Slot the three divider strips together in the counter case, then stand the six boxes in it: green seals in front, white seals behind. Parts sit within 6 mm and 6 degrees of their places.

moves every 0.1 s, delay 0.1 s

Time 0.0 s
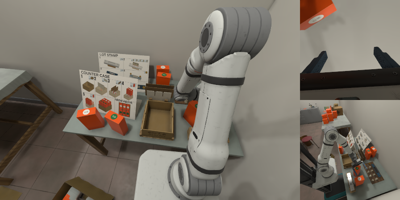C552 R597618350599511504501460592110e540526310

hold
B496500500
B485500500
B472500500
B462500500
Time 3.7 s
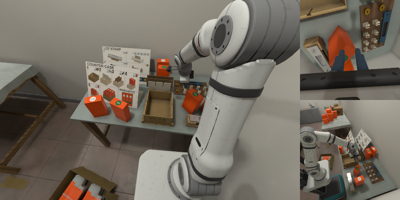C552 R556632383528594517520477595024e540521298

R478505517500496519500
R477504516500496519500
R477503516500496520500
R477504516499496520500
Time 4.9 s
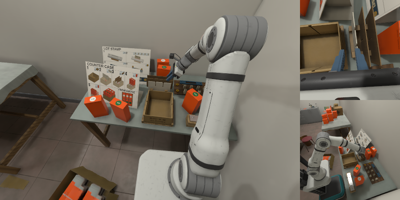C552 R528636403448584514517494598024e548532318

R475502517499496519500
R473503519500496519500
R473507521500497514500
R476509520500499508500
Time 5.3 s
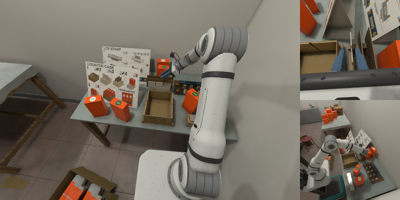C552 R516637412426567510512499599024e550543331

R484507512500500504500
hold
hold
hold
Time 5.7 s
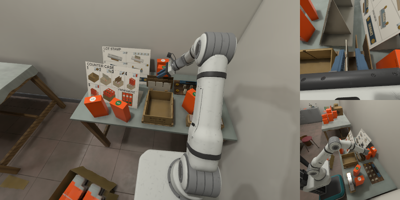C552 R512639415424564509512500599024e549546335

hold
hold
R501511497
R501524494
R502534492
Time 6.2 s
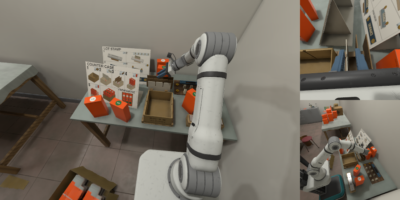C552 R512640415424564510512500599024e549546335

R501535493500501500500
R501530495
R501522497
R501512499
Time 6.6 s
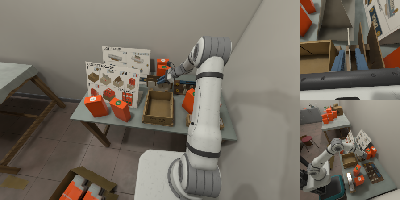C552 R513654412424564510513500599024e550551339

hold
hold
R500499500500500500476
hold
hold
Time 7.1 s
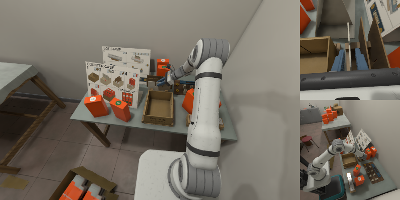C552 R513657412424564510513500599024e550553340

hold
hold
hold
hold
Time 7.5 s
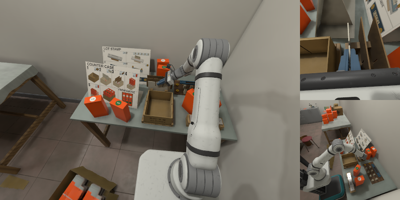C552 R513657412424564510513500599003e550553340

hold
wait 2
R500488500
R500475499
R500462495500500499500
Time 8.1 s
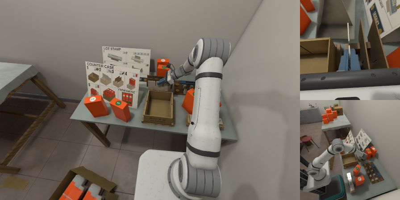C552 R513654412424564510513500599002e550552339

R499456489
R498457478
R498464466500500499500
R498474457
